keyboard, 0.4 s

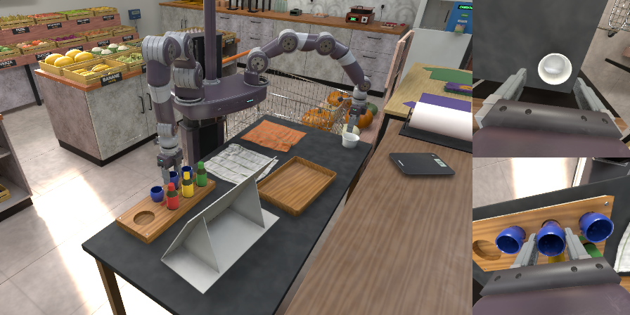R -241 754 1022, 0 100 -1, 55 1 83, 53. L 610 719 1445, -1 100 0, 54 0 84, 94. Base. Camera 836, 1 54 84, 100 -2 0

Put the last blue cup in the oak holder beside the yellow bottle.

R> f19 x10
